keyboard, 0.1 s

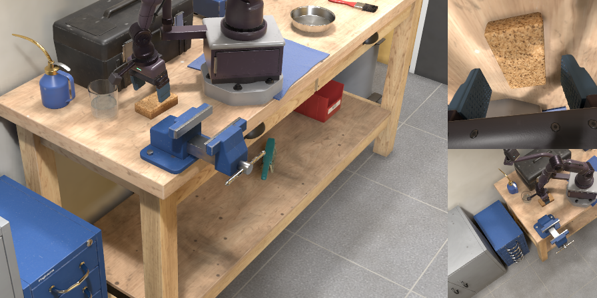R -171 1071 1731, 11 99 13, -77 0 64, 83. Camera 1138, 1 59 81, 100 -2 0

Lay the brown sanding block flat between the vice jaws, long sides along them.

> d2 f9 w1 x3
